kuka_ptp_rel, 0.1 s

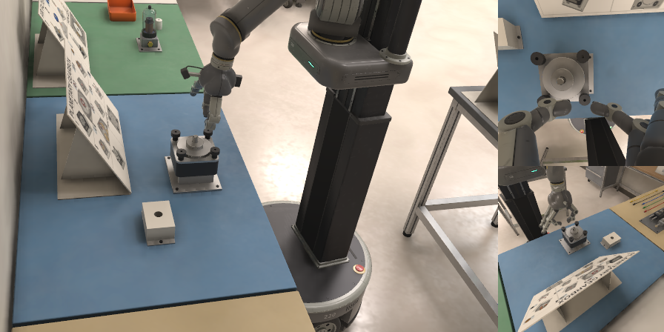R joints -64 44 -57 135 66 38 40, 456 74 162, 13 -3 -99, -21 -98 0, 30, tips 0 -28 158, 30 124 157, 0 26 161, -30 122 159. Torso joints 883. Base. Camera 961 1364 1044, -37 -72 -59, -92 37 12

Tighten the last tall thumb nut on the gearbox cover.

PTP_REL {A1 0.92, A2 -1.60, A3 2.19, A4 0.94, A5 5.57, A6 -3.74, A7 -7.67}
GRIP(30.6)
